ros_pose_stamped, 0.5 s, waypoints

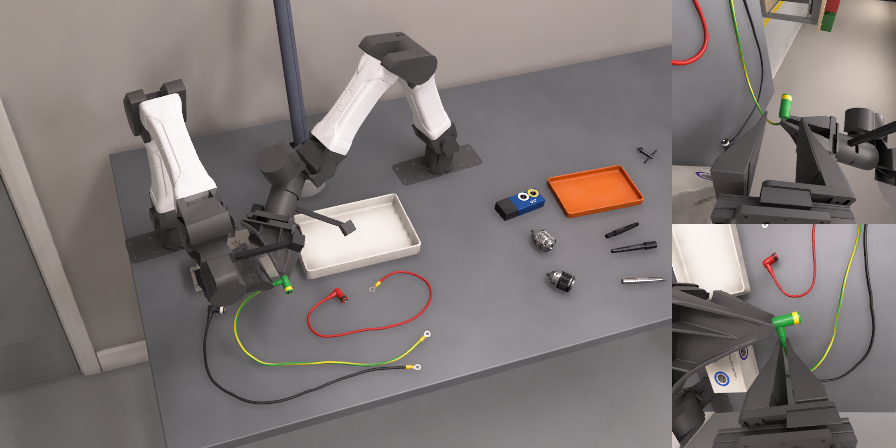R 333 -189 129, -8 33 -94, 99 -6 -10, 7. L 318 -154 130, 76 -58 -30, 21 -22 95, 42. Camera 1168 -429 1273, -61 27 -75, 38 93 2
right_pose: {position: {x: 0.3329, y: -0.1888, z: 0.1291}, orientation: {x: -0.722, y: -0.670, z: -0.086, w: 0.149}}
right_gripper: {position: 0.0067}
left_pose: {position: {x: 0.3182, y: -0.1535, z: 0.1300}, orientation: {x: 0.732, y: 0.339, z: 0.274, w: 0.524}}
left_gripper: {position: 0.0422}

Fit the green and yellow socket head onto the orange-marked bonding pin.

right_gripper: {position: 0.0000}
left_pose: {position: {x: 0.3238, y: -0.1571, z: 0.1266}, orientation: {x: 0.732, y: 0.337, z: 0.276, w: 0.523}}
